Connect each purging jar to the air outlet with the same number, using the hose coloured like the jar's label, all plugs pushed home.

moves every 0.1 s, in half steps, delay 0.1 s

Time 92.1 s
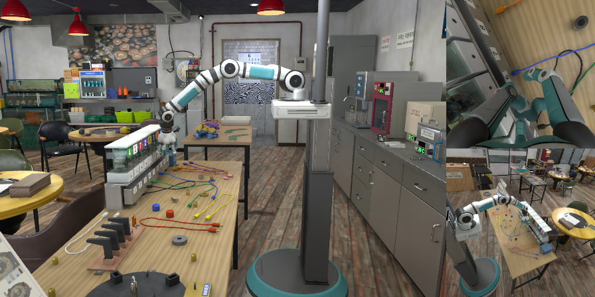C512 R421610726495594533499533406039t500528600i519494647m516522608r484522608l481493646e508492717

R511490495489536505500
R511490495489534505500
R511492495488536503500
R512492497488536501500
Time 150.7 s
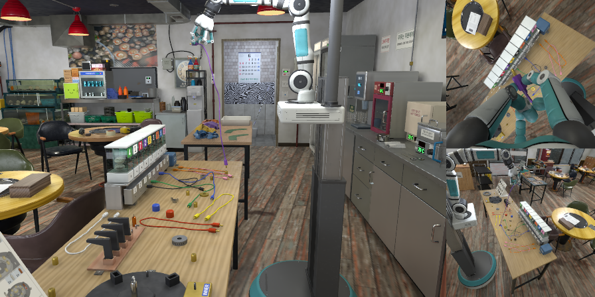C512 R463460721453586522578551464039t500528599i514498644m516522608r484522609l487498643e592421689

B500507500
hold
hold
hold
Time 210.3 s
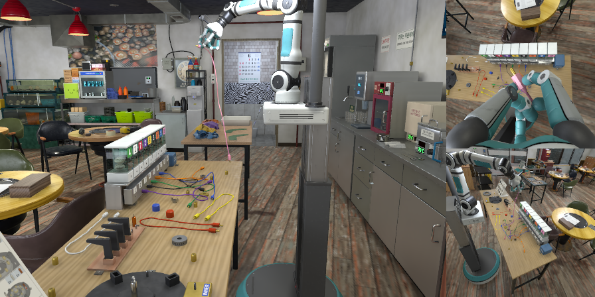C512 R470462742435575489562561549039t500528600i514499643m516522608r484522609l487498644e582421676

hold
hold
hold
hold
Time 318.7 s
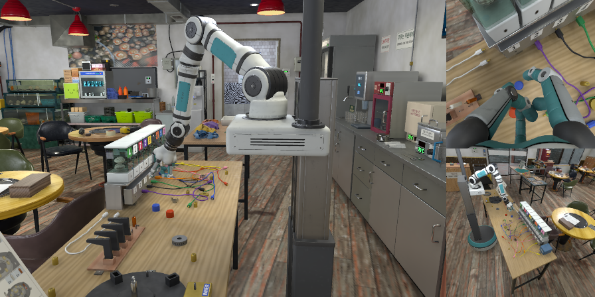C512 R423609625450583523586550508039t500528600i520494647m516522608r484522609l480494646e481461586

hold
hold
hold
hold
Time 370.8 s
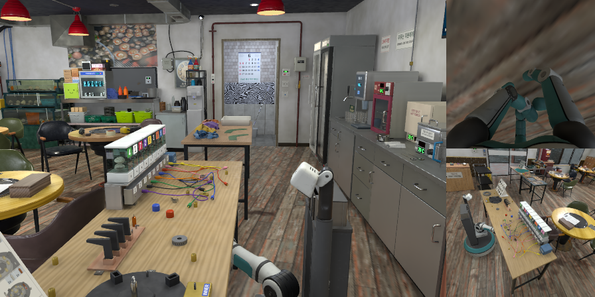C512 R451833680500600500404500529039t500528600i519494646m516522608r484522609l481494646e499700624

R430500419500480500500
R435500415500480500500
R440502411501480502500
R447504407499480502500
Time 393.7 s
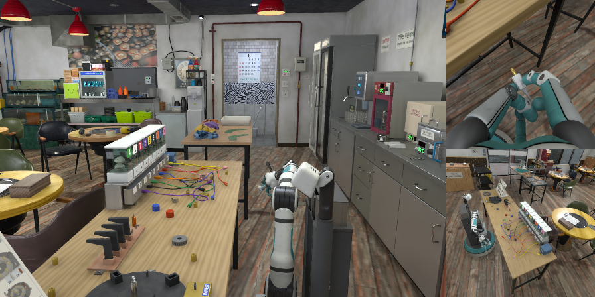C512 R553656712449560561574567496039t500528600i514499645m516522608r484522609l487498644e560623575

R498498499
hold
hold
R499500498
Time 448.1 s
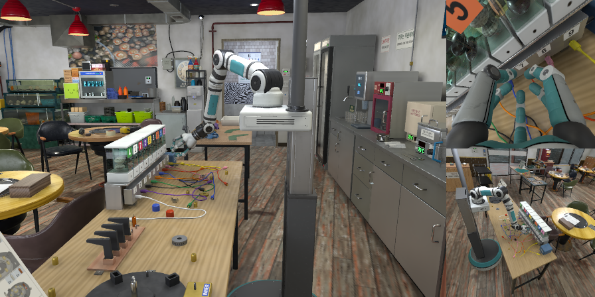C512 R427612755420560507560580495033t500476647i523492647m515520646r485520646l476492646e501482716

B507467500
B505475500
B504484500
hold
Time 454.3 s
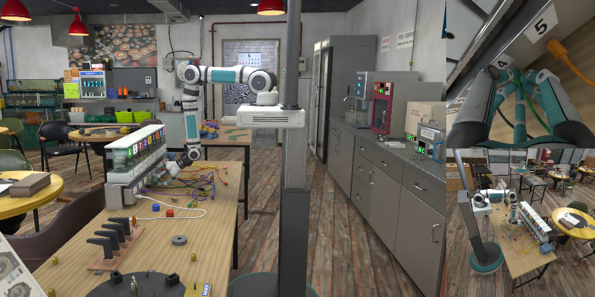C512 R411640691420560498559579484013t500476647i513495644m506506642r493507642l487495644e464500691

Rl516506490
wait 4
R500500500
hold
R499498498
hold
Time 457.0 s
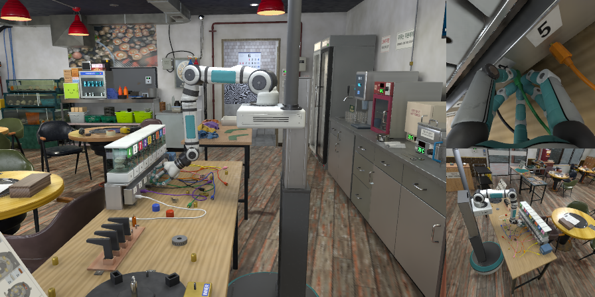C512 R409640691420560498559579484014t500475646i513496643m506508642r494509643l486497643e464501690

hold
hold
Rt500500501i509497500m505507500r495507500l491497500
hold
Ri509497499m505508500r495508500l491497499
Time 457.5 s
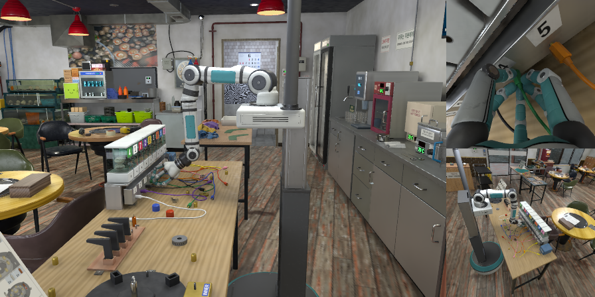C512 R409640691420559498559579484019t500475647i517495642m508511642r492512642l482495643e464501690

Ri509497499m505508499r495507499l491497499
Ri506498502m507509502r494508502l495498502
Ri503499504m504506504r496505503l498499503
Ri498500503m502502504r498502504l502500503
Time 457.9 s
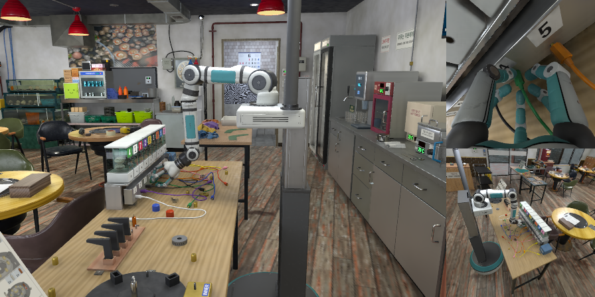C512 R409640691420560498559579484034t500475647i526492644m515520643r486520644l474492644e464501690

Ri498501502m500500503l502500502
Rm499499501
Ri499500501r501499501l501500501
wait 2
R508472500502492499500
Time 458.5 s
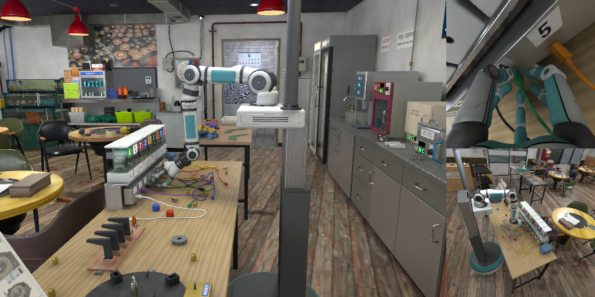C512 R409640691420560498559579484034t500475647i523492646m515520646r486520647l476492646e464501690

R515446502502484499500
R517440507504484501500
R516450518506486500500
R516468547509486502500
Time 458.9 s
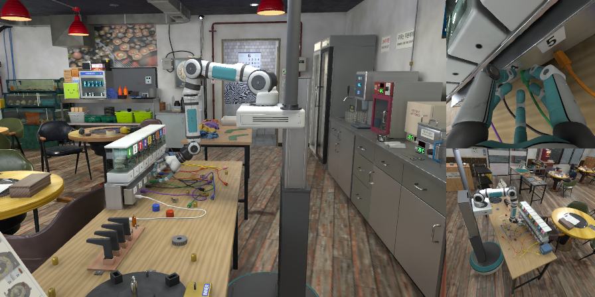C512 R411631691420560493560579491033t500475647i523492646m514520646r486520647l477492646e467492693

R516486574511490501500
R515500579511498501500
R509512566509508502500
R501532537508514500500
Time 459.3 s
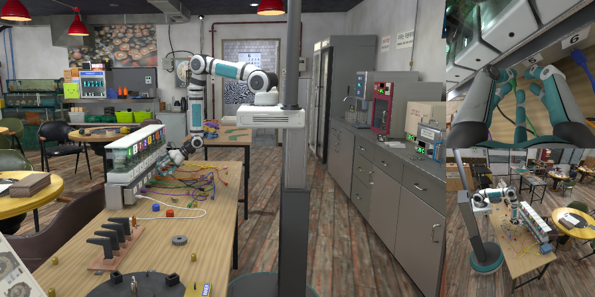C512 R414628707420560493560580501033t500475647i523492646m514520646r486520647l477492646e474489705

R491548513506518500500
R492552500504518499500
R493542498502514499500
R496522499
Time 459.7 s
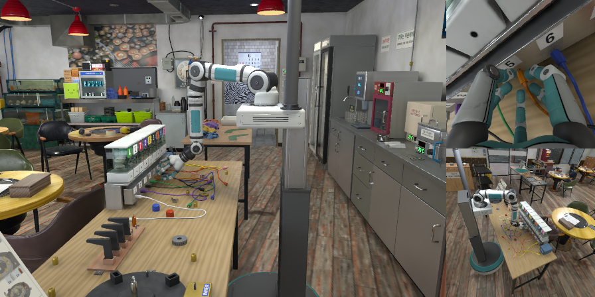C512 R413638710421560505560580497033t500475647i523492646m514520646r486520647l477492646e470499702

hold
hold
hold
Ri491503500m495492500r505492500l509503500
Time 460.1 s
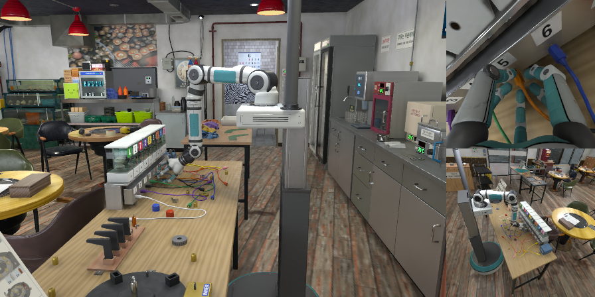C512 R412640710420560506560580496033t500475647i523492646m514520646r486520647l477492646e470500702

Ri486505495m492489496r509487494l515505494
Ri485505493m491487494r510486493l516505493
Ri483506490m490486492r511486490l516505491
Ri483506488m491488492r510487490l516505490
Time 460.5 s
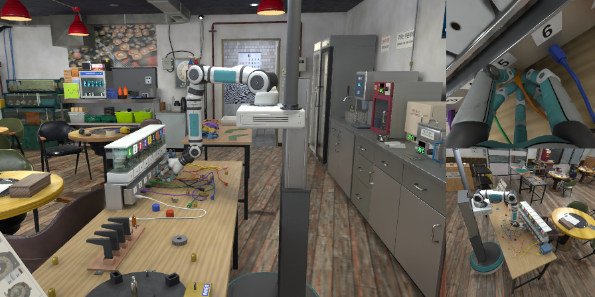C512 R412640710420560506560580496016t500475647i514495644m508510643r493509643l488495644e470500702

Rm490487490r511486488l516506489
Rr511488488
Ri484508488r511489489l515508489
Rm490490491
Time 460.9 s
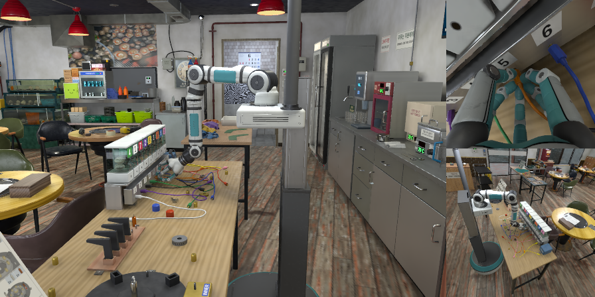C512 R412640710420560506560580496013t500475647i513494644m507507642r493507642l488494643e470500702

Ri483508488r511490490
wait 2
R498500499500502500500
R491500498
R485498498498502501500
R482498501
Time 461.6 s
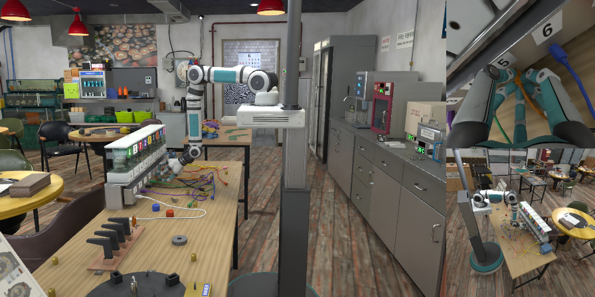C512 R412640710421560507560580494014t500475647i514495643m507508643r494507642l489495643e469501701

R478498503
R474496504
R472496504
R468496505
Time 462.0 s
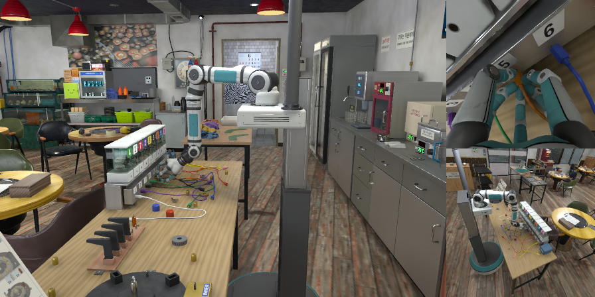C512 R411640710421561507561579494015t500475647i514497643m507510643r493509642l489496642e469501701

R468496505
hold
hold
R484498503
R492498502
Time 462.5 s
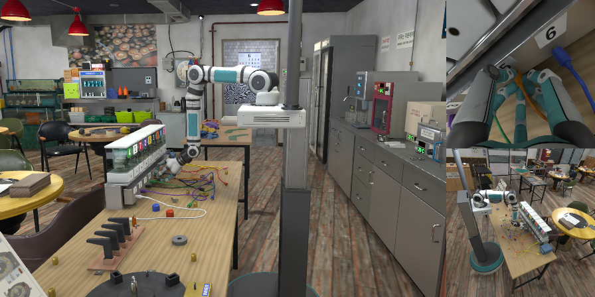C512 R410640710421561507561579494015t500475647i514497643m507510643r494509642l489496642e469501700

R498498501
R504498501
R504496501
hold
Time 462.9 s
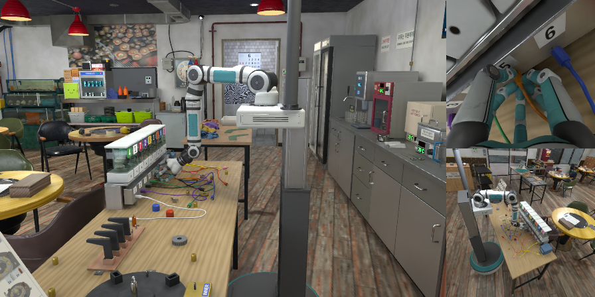C512 R410640710420560507560580494015t500475647i514496643m507509643r494508642l489495642e469501701

hold
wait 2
R504496501
hold
hold
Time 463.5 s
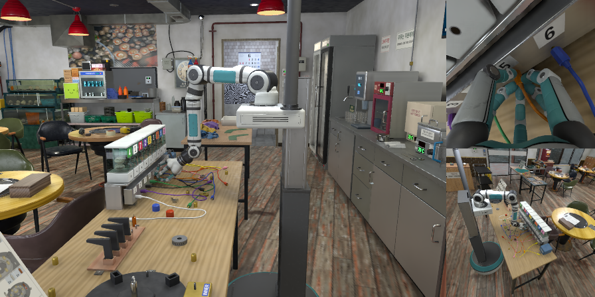C512 R410640710420560507560580494014t500475647i514496643m507509643r494508642l489495642e469500701

Ri499500497m501502498r499502498l499500498
Ri509497499m505508500r495508500l491498500
hold
R506498498i509497499m505508499r495508499l491498499
Ri508498502m507509501r493510502l490497501
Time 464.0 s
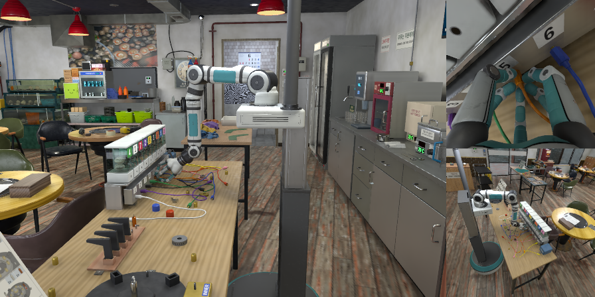C512 R411639710420560507560580494023t500475647i519494642m510514642r490513641l483494642e469500701

Ri503499504m504505503r495506504l494499503
Ri499500503m502502504r498503504l498500504
Ri498501503m499499503r500500503l502501503
Rr501499502l502501502
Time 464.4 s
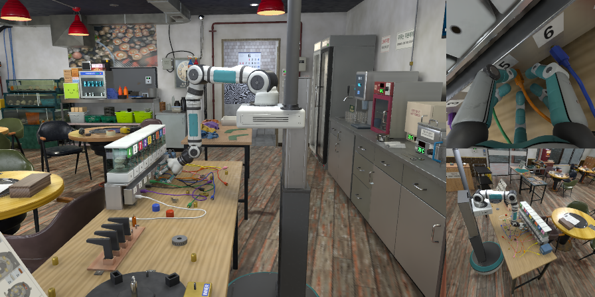C512 R411639710420560507560580494036t500475647i525492645m516521645r484521645l475492644e469500701

hold
Ri499500500
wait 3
R500498500
hold
hold
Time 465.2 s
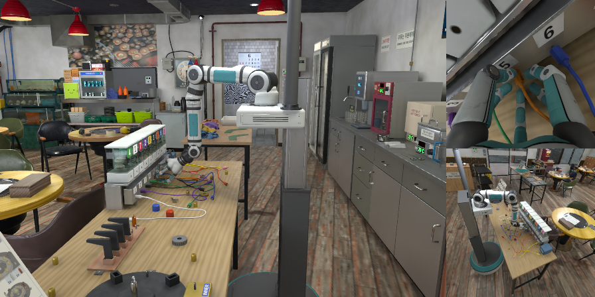C512 R411639710420560507560580494033t500475647i523492646m514520646r485520647l477492646e469500701

R502500499
hold
hold
R508470500500492500500
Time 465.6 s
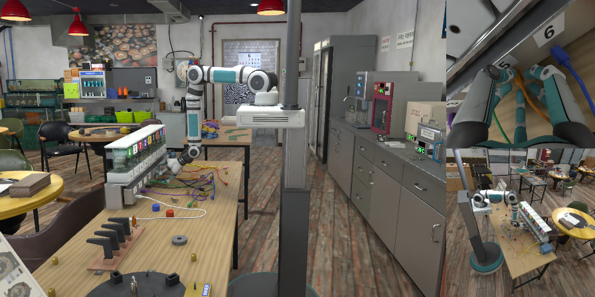C512 R411640710420560507560580494033t500475647i523492646m514520646r485520647l477492646e469501701

R515444500500484500500
R517440507501482502500
R517452520500486500500
R516468547500498500500
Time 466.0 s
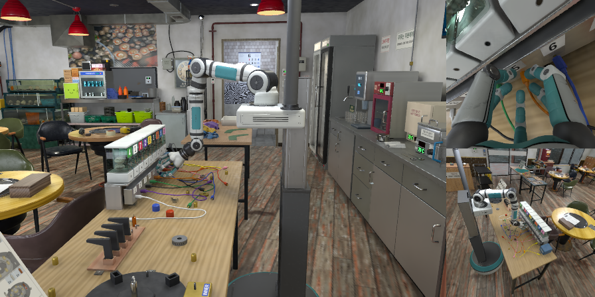C512 R413630711420560499560580501033t500475647i523492646m514520646r485520647l477492646e473492704

R516484573500508500500
R515500577500512500500
R511512565500512500500
R501532539
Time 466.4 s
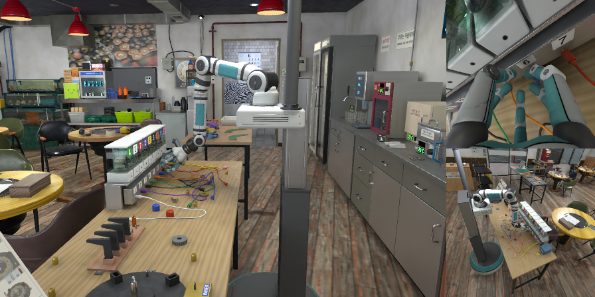C512 R417628727420560504560580497033t500475647i523492646m514520646r485520647l477492646e480490713

R492548515
R490550501500504500500
R491542498500506500500
R498522499
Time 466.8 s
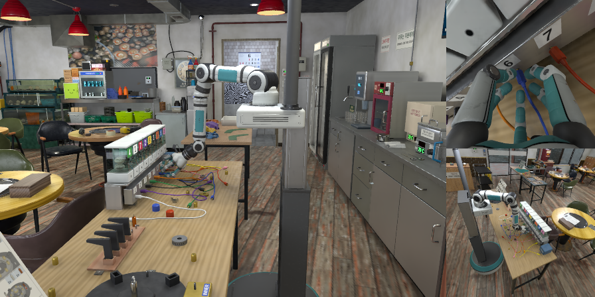C512 R414637730420560506560580495033t500475647i523492646m514520646r485520647l477492646e479498714

R502506499
hold
R502498499
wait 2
R500496500502502501500
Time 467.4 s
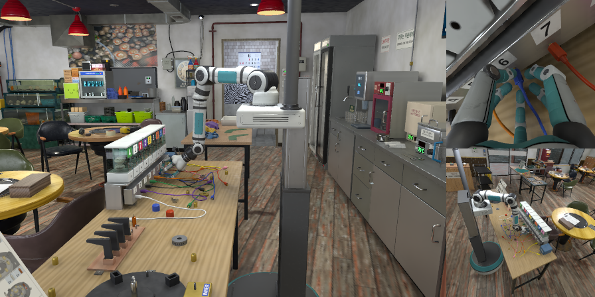C512 R414640730420560507560580495033t500475647i523492646m514520646r485520647l477492646e478502714

hold
R499498498500500500500
hold
R502498499
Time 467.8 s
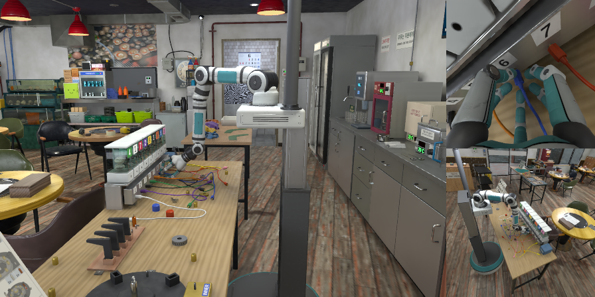C512 R414639730420560508560580495033t500475647i523492646m514520646r485520647l477492646e478502714

Ri491503500m494492500r506493500l509503500
Ri486504496m491488495r509488495l514505495
Ri484505493m491487494r510487493l515505494
Ri483505491m490486491r510486491l516505491
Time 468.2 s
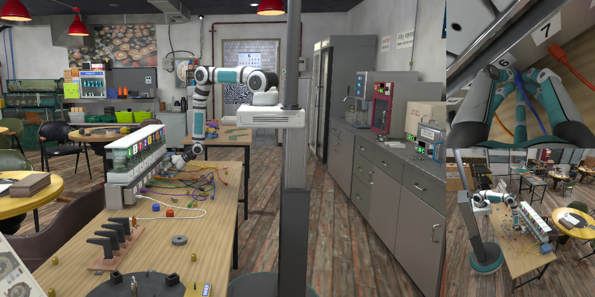C512 R414639730420560507560580495017t500475647i514495645m507510643r493510643l486496644e478501714

Ri483506488m491488491r509487491l517505490
Ri483506488m490487490r509487490l517505489
Ri483507488m489487488r510488490
Rm489489489l517507488
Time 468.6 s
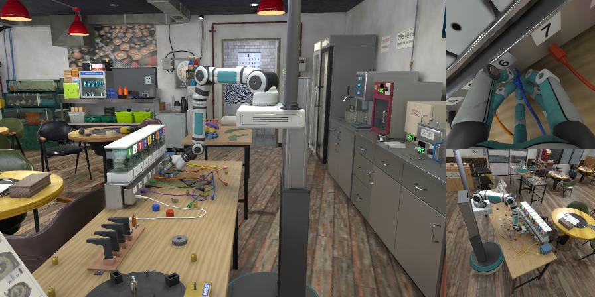C512 R414639730420560507560580495012t500475647i513494644m506506641r494506642l487494644e478502714

Rr510490491
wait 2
R496498499
R491498498
R485498500
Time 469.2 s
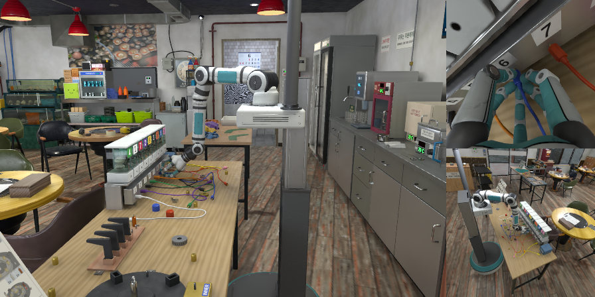C512 R414640730420560507560580495011t500475647i513494644m506506641r494506642l487494644e478502714

R482498501
R478498503
R471498502
R470496503
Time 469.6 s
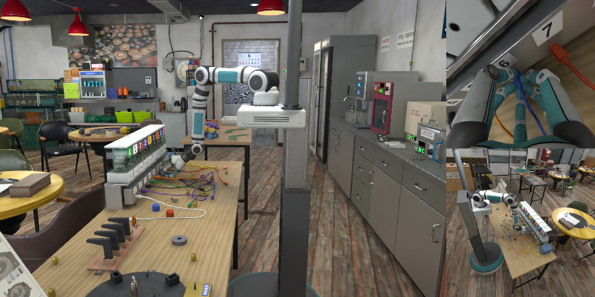C512 R413640730421561507560580494012t500475647i513496643m505507641r494507642l487495643e477502713

R466496506
R466496506
hold
hold
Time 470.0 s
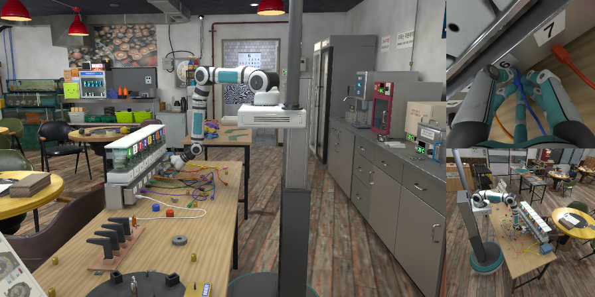C512 R412640729421561507561579494014t500475647i513497643m505508641r494508642l487496643e477502712

R467494510
R466492512
hold
R466492510
hold
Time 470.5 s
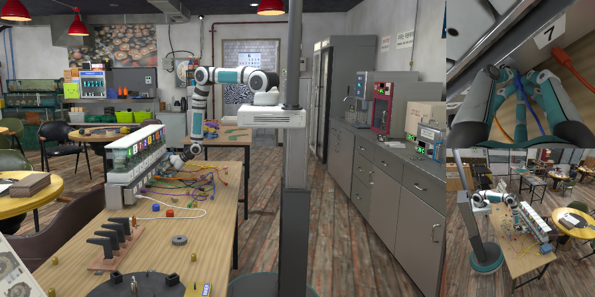C512 R411640730421561507561579494014t500475647i513497643m505509641r495509642l487497643e477502712

hold
hold
hold
R480492504
R490492501
